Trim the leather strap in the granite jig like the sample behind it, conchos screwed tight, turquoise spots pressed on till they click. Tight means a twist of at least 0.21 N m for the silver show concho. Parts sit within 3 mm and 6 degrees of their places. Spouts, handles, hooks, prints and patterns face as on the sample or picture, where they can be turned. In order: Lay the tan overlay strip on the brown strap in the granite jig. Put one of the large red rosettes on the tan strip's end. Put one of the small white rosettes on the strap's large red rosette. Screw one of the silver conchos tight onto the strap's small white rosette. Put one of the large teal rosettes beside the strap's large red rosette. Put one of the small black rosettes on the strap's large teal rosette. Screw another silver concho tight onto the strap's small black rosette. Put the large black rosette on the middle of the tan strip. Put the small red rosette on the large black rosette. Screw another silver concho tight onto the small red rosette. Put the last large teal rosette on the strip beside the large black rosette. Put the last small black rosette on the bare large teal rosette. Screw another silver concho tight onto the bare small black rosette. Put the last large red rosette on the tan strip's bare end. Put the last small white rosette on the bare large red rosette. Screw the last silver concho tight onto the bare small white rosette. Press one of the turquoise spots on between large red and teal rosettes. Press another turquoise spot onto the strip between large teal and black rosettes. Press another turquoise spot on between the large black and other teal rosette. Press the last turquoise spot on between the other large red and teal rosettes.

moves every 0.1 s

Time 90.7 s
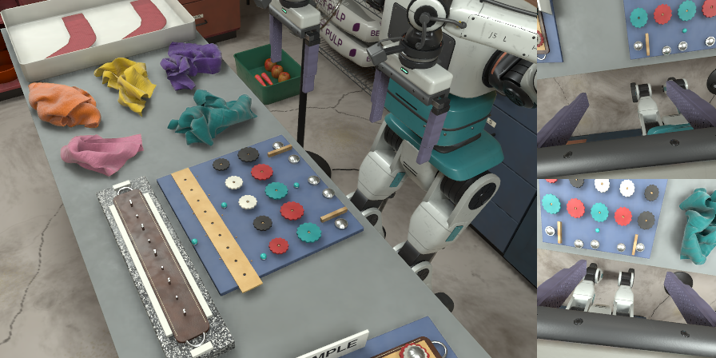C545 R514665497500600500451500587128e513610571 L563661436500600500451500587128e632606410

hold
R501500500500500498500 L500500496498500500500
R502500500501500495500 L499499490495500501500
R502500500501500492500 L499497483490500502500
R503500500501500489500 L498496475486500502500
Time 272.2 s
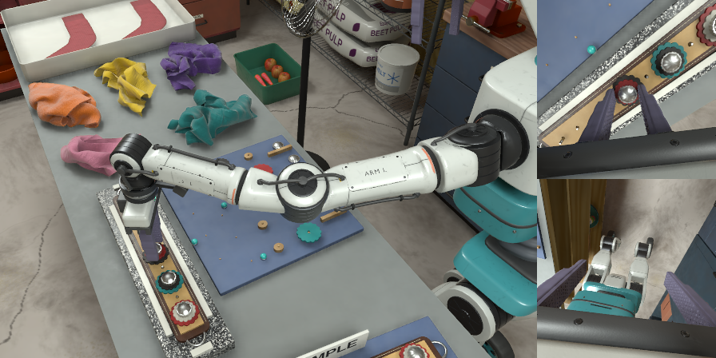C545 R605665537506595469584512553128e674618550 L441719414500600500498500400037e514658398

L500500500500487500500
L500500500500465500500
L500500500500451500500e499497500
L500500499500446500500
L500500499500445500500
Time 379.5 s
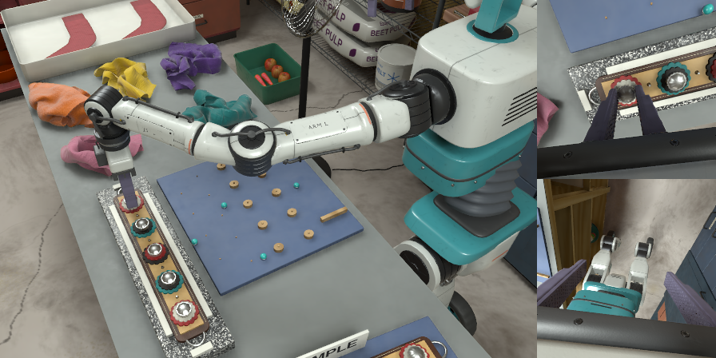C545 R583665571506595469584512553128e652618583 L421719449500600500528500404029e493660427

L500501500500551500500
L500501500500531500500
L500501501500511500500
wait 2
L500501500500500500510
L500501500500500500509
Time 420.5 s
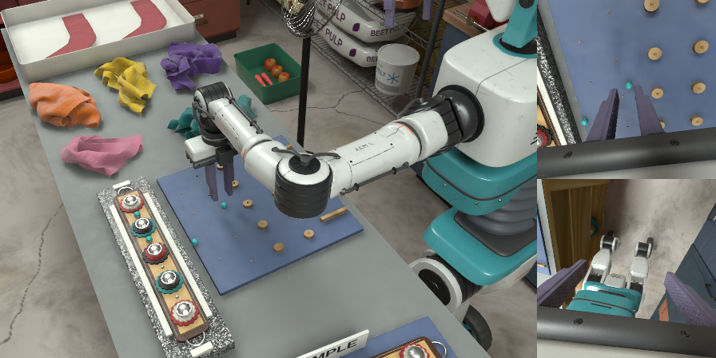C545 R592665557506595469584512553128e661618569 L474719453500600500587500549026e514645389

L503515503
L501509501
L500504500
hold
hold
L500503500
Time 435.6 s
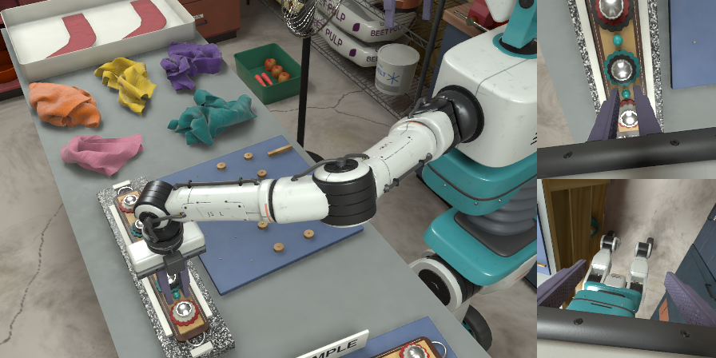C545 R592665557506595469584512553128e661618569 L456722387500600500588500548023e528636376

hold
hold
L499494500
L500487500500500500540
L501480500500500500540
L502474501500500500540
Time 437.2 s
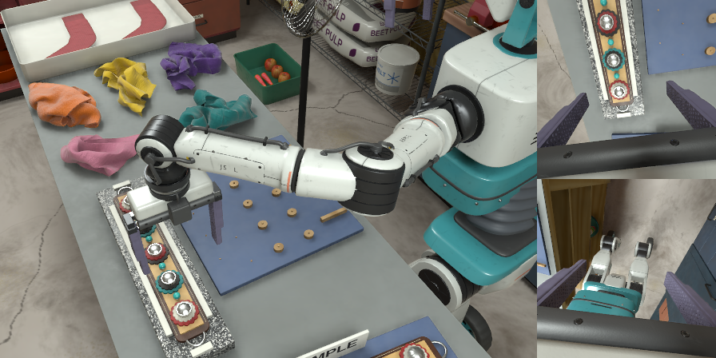C545 R592665557506595469584512553128e661618569 L461690390500600500588500548128e535627374

hold
hold
hold
hold
hold
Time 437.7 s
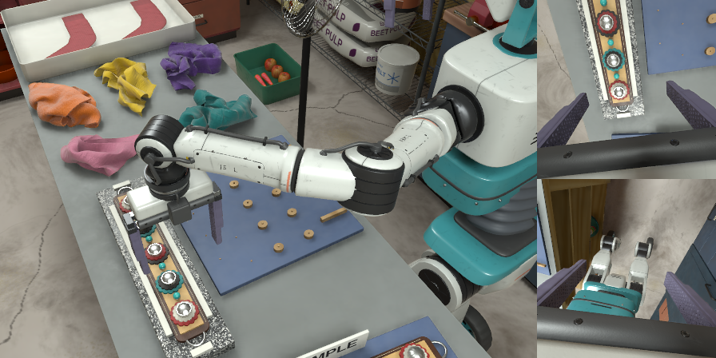C545 R592665557506595469584512553128e661618569 L461690390500600500588500548128e535627374

hold
hold
hold
hold
hold
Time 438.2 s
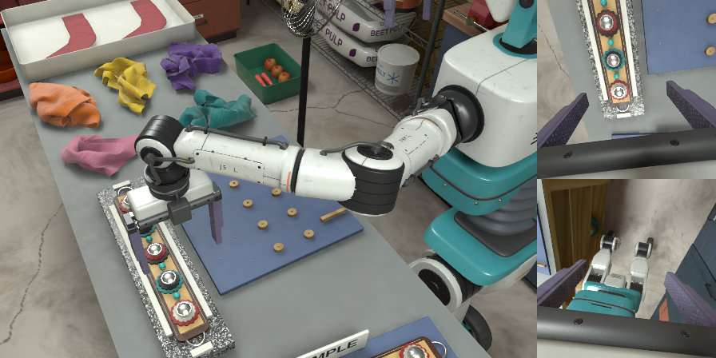C545 R592665557506595469584512553128e661618569 L461690390500600500588500548128e535627374

done
